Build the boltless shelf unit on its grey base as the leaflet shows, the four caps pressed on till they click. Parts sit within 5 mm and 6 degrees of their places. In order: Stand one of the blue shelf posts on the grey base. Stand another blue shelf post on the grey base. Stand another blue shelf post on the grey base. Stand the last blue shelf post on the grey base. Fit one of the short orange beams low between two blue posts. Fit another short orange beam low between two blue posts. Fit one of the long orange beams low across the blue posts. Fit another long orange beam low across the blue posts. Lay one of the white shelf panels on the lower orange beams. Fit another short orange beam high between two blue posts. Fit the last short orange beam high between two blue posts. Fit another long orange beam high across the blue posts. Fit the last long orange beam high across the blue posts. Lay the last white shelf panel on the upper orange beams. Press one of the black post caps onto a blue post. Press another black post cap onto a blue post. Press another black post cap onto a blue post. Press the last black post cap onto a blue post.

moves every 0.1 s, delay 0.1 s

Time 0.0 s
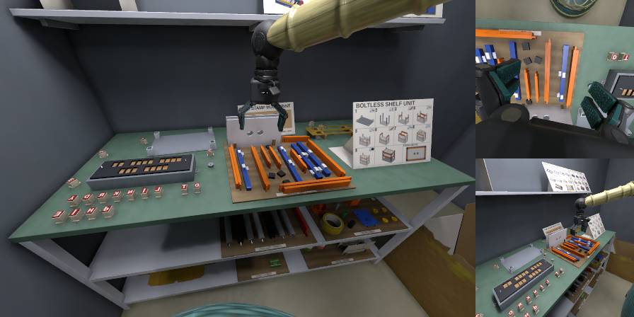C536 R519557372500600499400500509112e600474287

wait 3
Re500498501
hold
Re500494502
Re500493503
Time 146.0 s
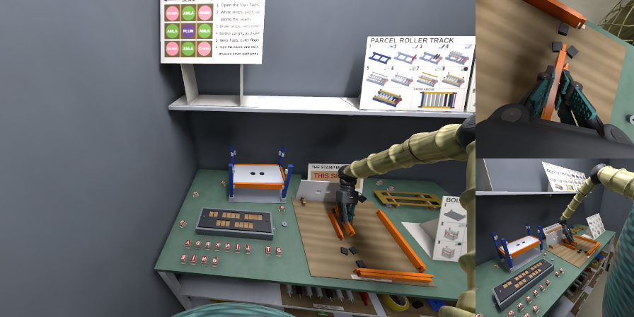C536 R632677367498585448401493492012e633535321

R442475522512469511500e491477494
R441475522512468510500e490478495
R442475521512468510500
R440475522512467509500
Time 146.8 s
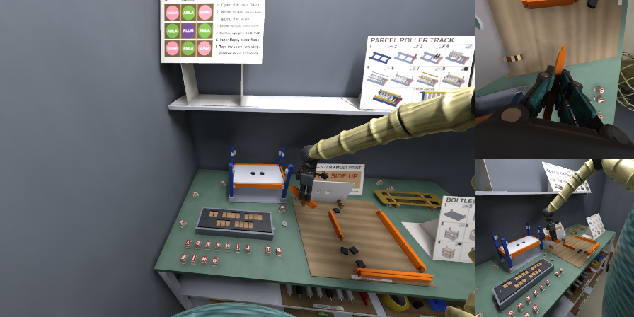C536 R582656386507598484456489411012e622517319

R442476524510466502500e478490508
R442475526510466500500e475490509
R443475526510467498500e472490509
R444475527511467497500e468490510
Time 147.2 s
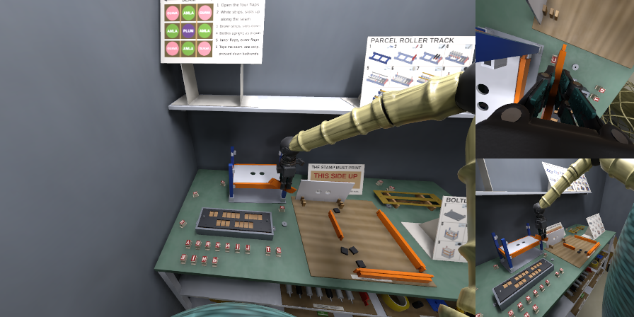C536 R557646396508600503505503400012e612513322

R445475529511467495500e466490510
R445474531511466493500e464492511
R446476532510467492500e465494511
R447476533510467491500e464496511
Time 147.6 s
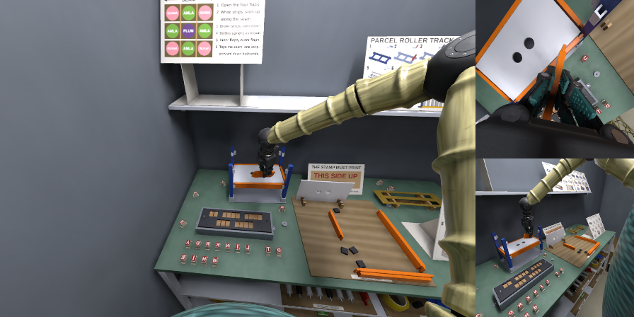C536 R534635408509597523552514416012e598509327

R448475535511467490500e464497510
R449475536511468489500e465499509
R449475537511468489500e466501509
R451475539511469488500e466503509
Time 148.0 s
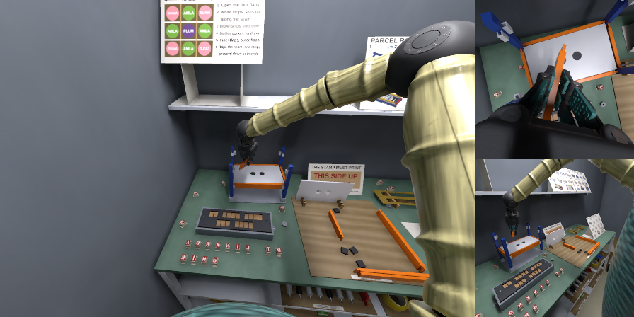C536 R511625423508591541587513453012e582508331

R456479537511472488500e469505509
R469494527508479491500
R482509516505487495500
R493511508
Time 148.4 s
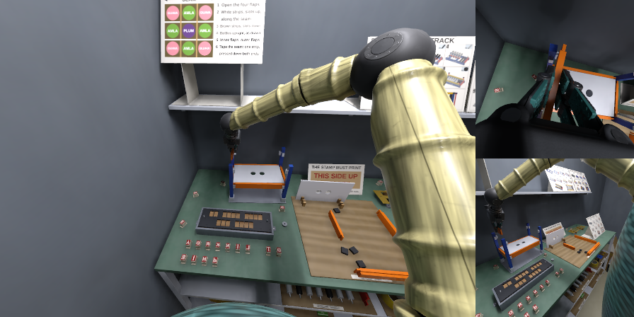C536 R493617437503584554600501493012e570510336

R499506503502499500500
hold
R501501499500500500500
hold
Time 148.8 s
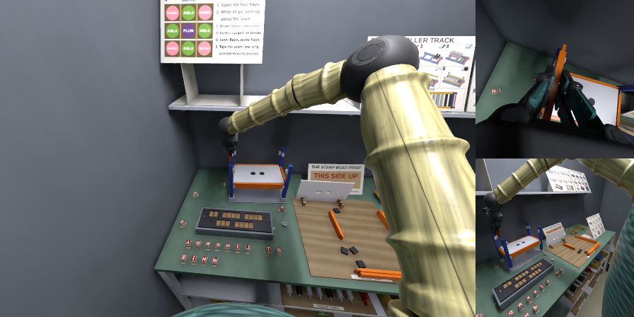C536 R490620439501582557600500498012e567512337

R501501501
hold
hold
hold
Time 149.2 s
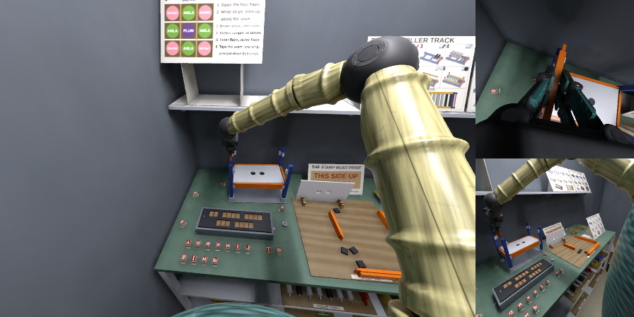C536 R491621439501582557600500498012e567512337

hold
hold
hold
R500500499
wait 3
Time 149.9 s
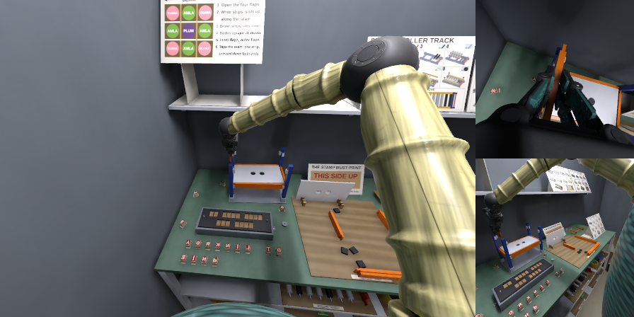C536 R491621439501582557600500498012e567512337

R500500500
R501502500
R501505499
R500506499
R499505500
R499505500
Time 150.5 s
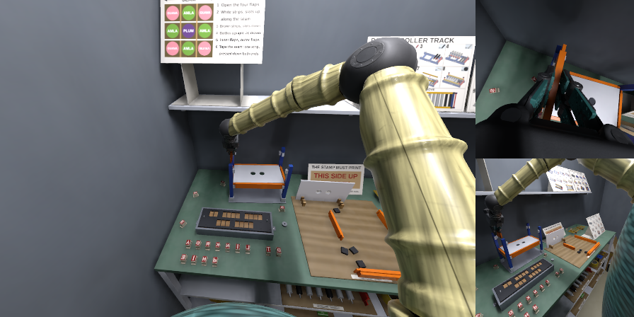C536 R491623439501582557600500498012e567513337

R500505499
R500505499
R500505500
R500505500
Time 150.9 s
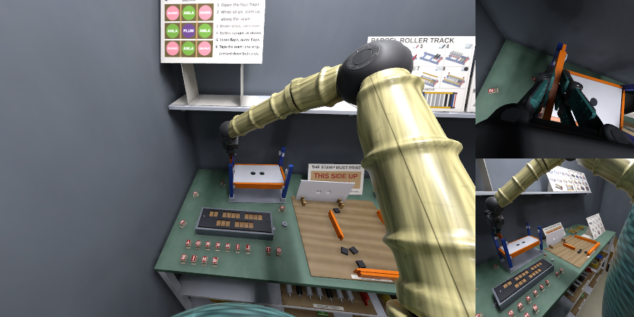C536 R491625439501582557600500498012e566514338

R500505500
R500505500e502504502
R500505500
R500505500
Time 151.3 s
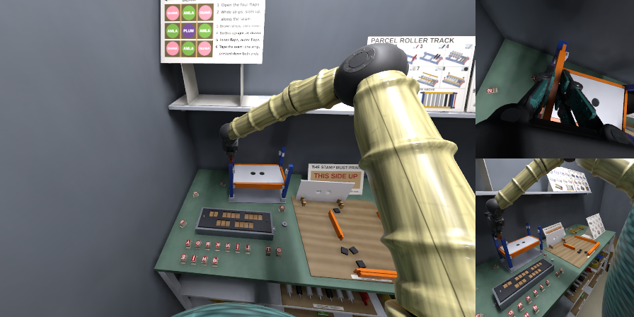C536 R491628439501582557600500498012e566515339

R500506499
R499506499
R499506499
R500505500
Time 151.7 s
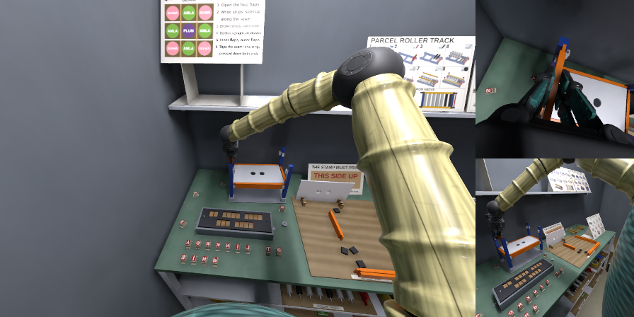C536 R491630439501582557600500498012e565516340

R500505500
R500505500
R500506499
R499505500
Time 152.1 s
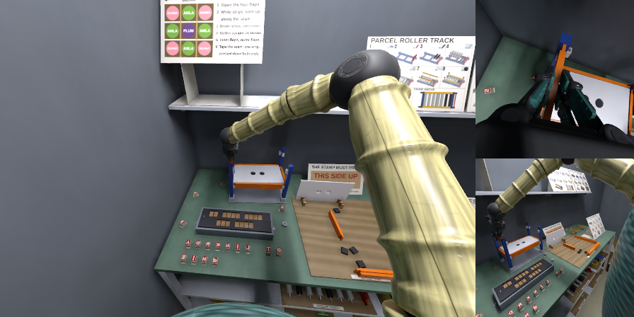C536 R491633439501582557600500498012e565517340

R499505500
R500505500
R500505499
R500504499e502504502
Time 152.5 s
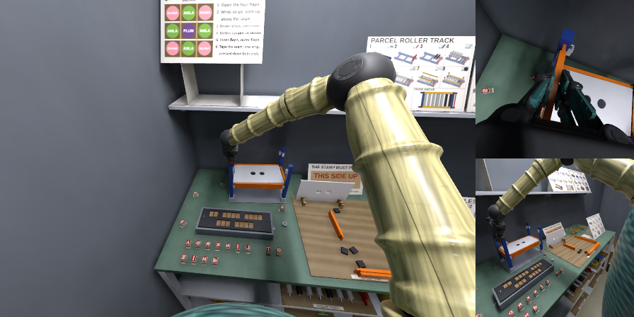C536 R491635440501582557600500498012e564518341

hold
R500501500
R500501500
R500501500500500500500
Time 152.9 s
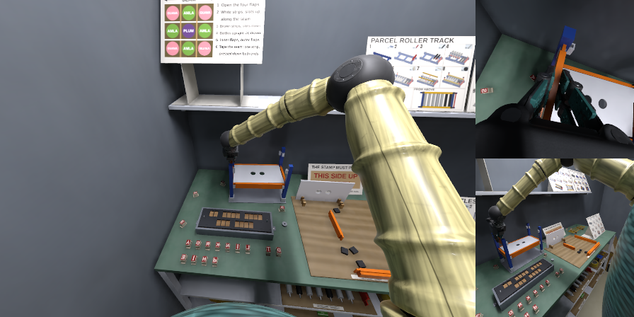C536 R491636439501582557600500498012e564519341

R500501500
hold
R500501500500500500514
R500500500
hold
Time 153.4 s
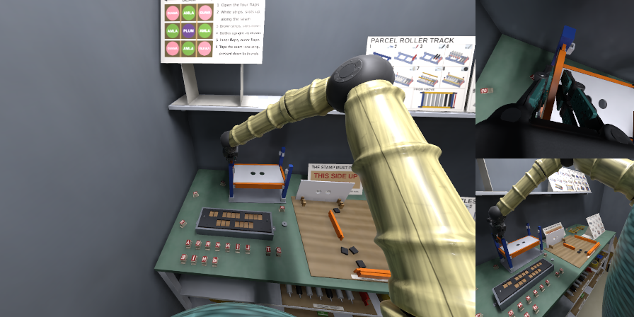C536 R491636439501582557600500498025e564519341

R499498500
hold
hold
hold
R500489496
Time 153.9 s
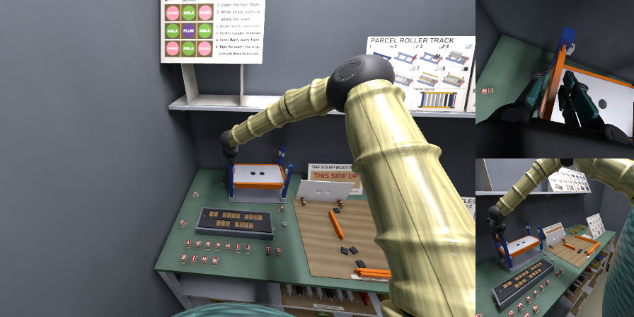C536 R491636440501582557600500498026e564519341

R502477492
R508468485500500501500e519478485
R517470478499499503500
R535488475499499505500
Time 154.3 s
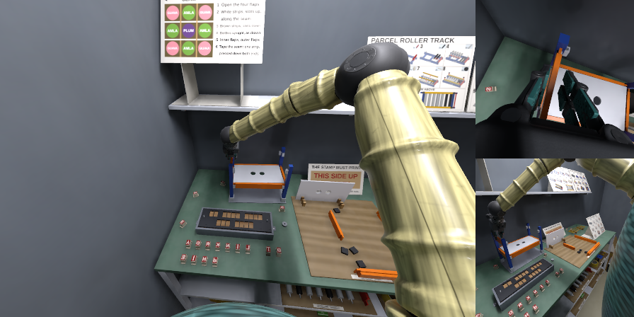C536 R492628436501582557600501498026e568513338

R549511472498498507500e554493484
R556524471498498508500e562503486
R556526471498499508503e563508485
R556525470498499506500e562512483
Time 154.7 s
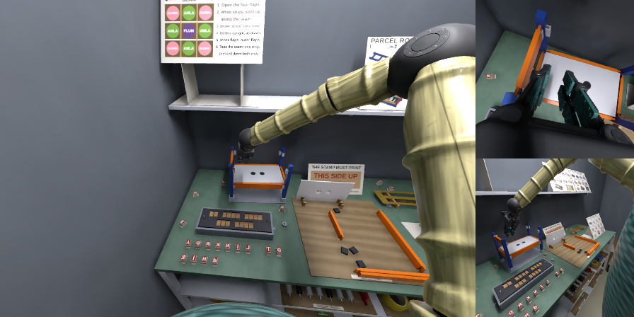C536 R510629425492582556600510500026e589509330

R555525469498499505500e562515480
R554524470499499505500e560517478
R556524470499499504500e560518475
R556523470499499503500e557520472
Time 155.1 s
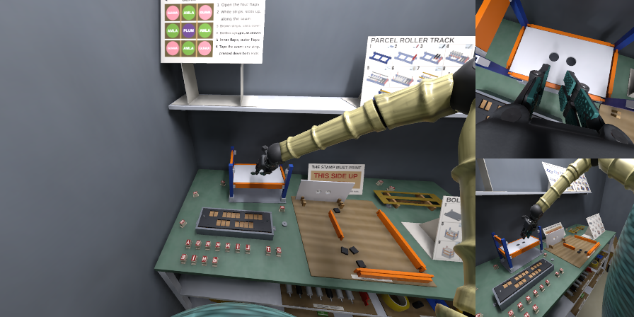C536 R534639412484582555598518502029e616515322

R555523470499500502500e553519469
R555522469499501501500e550519466
R555521470e546517464
R557521471499501499500e542517463
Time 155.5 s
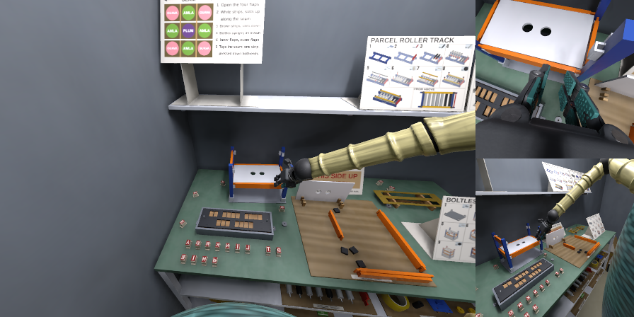C536 R558649399481582554598522502029e639524308

R557521472500502497500
R557521472500502496500
R558521472500502495500
R557520473500503494500
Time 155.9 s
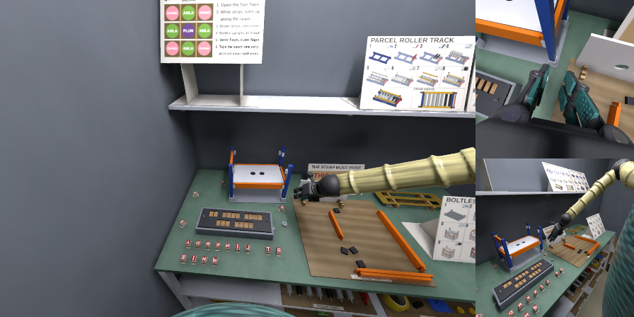C536 R583658386484582554598519500029e657532292

R557521474501503493500e528519461
R558522475501503493500e527521459
R559522475501503492500e524521460
R556523476501504492500e521521462
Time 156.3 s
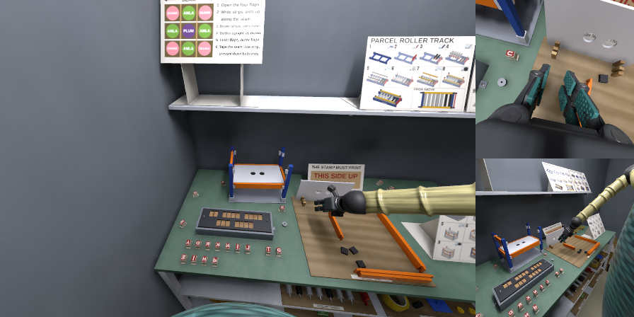C536 R608667375493583556599511497029e670540274

R550525479501504492500e518524468
R533529486e512526483
R516529494500501497500e507524497
R505520499
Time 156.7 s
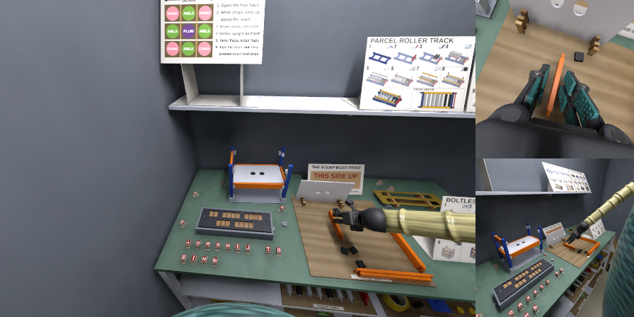C536 R628679367503582557600502493029e677550261

R501508500
R499501500
hold
hold
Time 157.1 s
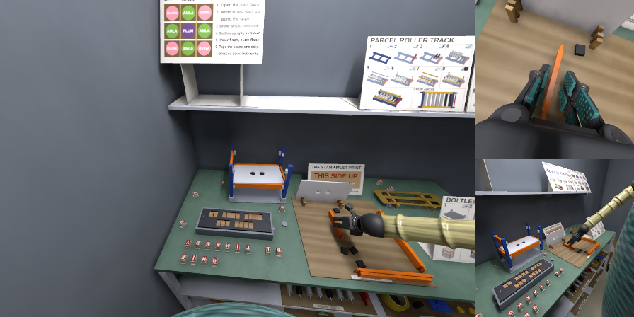C536 R630684366504582557600500492029e678554262

hold
hold
hold
R498498500
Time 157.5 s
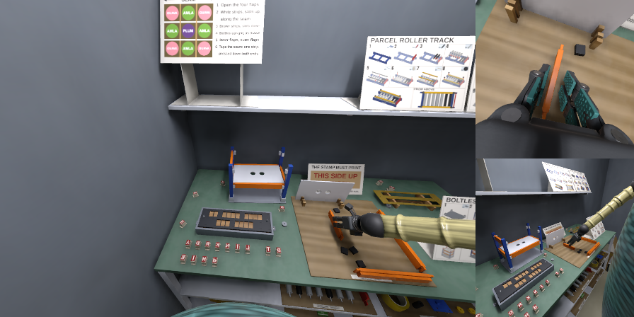C536 R630684366504582557600500492029e678554262

hold
hold
hold
R499508500
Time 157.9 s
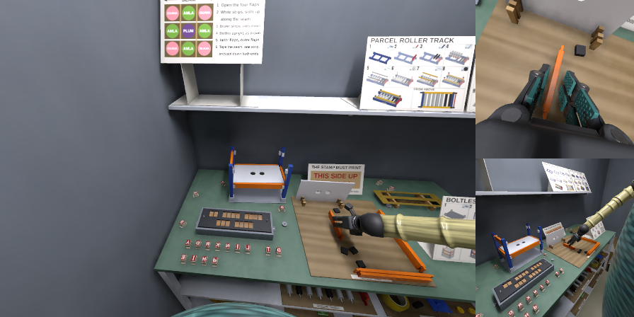C536 R629684366504582557600500492029e678554262

R499516500
R499520500
R500517500
R499510499
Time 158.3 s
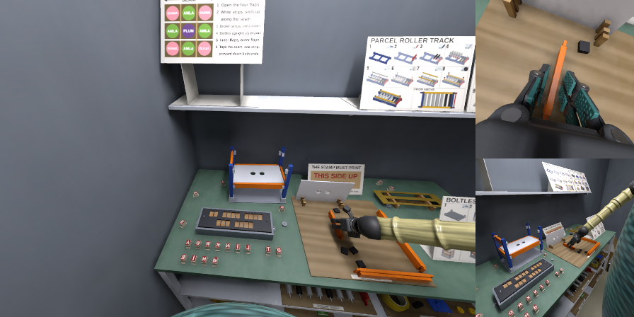C536 R629690366504582557600500492029e678558264

hold
R499499500
R499499500500500500471
hold
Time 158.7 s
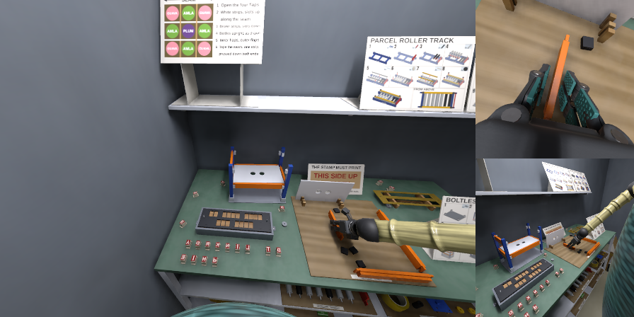C536 R629692366504582557600500492029e678560265

R500500500
hold
hold
hold
R499488500
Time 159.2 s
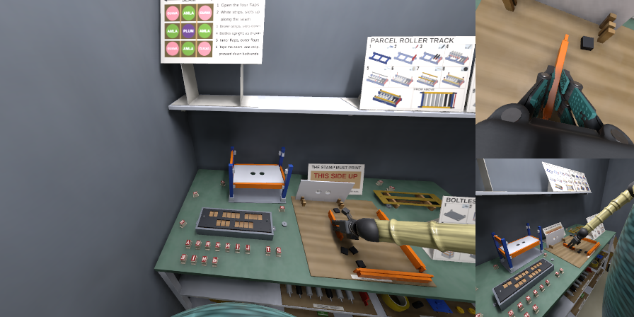C536 R629692366504582557600500492012e678560265

R499475501
R496464504
R491457509e493468499
R483450518e486460510
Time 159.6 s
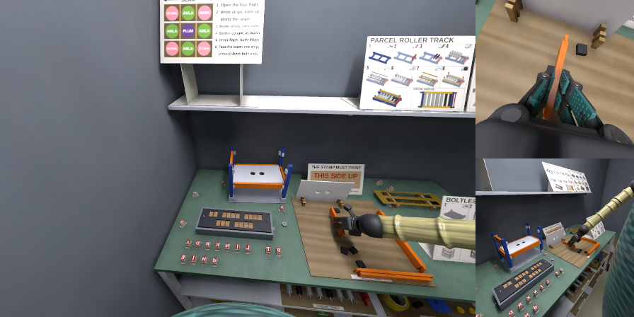C536 R629683367504582557600501492012e677553263

R476446526e478451521
R471445532500499499500e471447529
R469446533e467448529
R467447535500499500500e462449530
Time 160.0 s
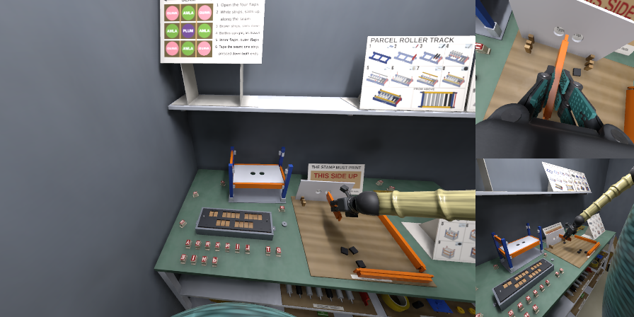C536 R620662377504582557600500493012e669534270

R466450536500499500500e459451530
R465454539500499500500e455455531
R463457541500498500500e453459531
R461461543e452465531
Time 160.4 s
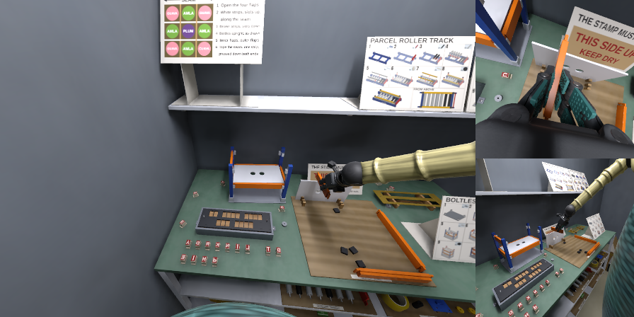C536 R606640392503582557600500494012e651513283

R459463545e451472532
R459469545500499500500e453480531
R458471546501498500500e458487530
R458473547501498500500e464495529
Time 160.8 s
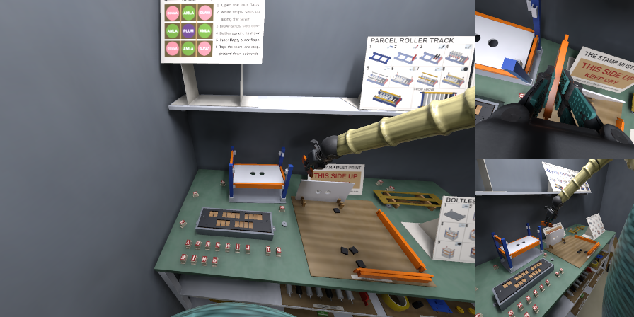C536 R589625411503583556600500496012e630500297

R460478545e470502528
R469493535501499500500e477507525
R480507522e483508521
R492510510501499501500e492506512
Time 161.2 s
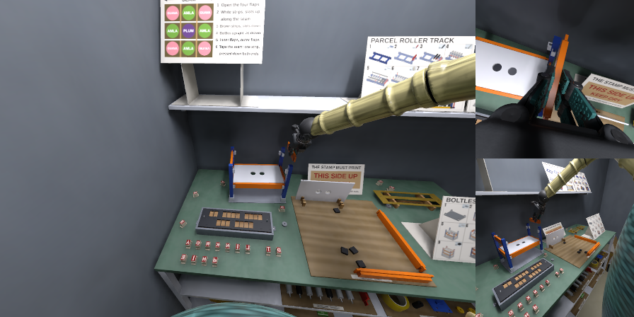C536 R571618431501582557600500498012e615501311

R499506502e497503504
Re501501500
hold
hold
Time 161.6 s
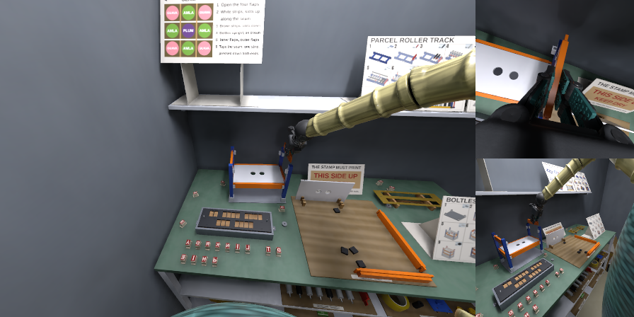C536 R570620432500582557600501499012e614502313

R499501500
hold
hold
hold
